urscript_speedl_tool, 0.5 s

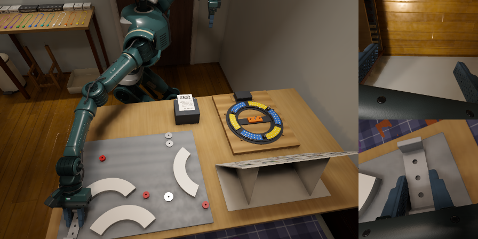R -350 767 185, 0 79 -62, -100 0 0, 31. L 192 526 1228, 0 100 0, 6 0 100, 110. Base. Camera 792, 1 76 65, 100 -1 0

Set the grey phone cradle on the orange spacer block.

speedl(in_tool([0.023, 0.000, -0.028, 0.00, 0.00, 0.00]), a=5) # right
rq_move(255) # right
speedl(in_tool([0.000, 0.000, 0.000, 0.00, 0.00, 0.00]), a=5) # left
rq_move(0) # left
set_base([0.000, 0.000, 0.000])
